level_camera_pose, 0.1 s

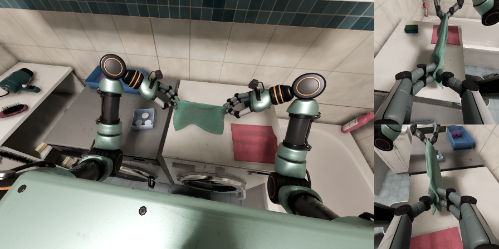R 162 415 339, -74 65 20, 24 -2 97, 0, tips 0 -8 143, 12 8 146, -12 8 145. L -52 415 371, 74 67 -1, -4 3 -100, 0, tips 0 6 142, 12 -9 146, -12 -8 144. Base. Head 9 57. Camera 1482, 0 84 54, 100 0 0
R540604335426565520524498597000t500500500i500500500m500500500 L487604343574567499496503400000t500500500i500500500m500500500 B500500500 E500500

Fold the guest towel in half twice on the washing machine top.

R539602322422560516522502598000t500522487i500481490m500482491 L485602330577563492492498400000t500480488i500517491m500517492 E499500
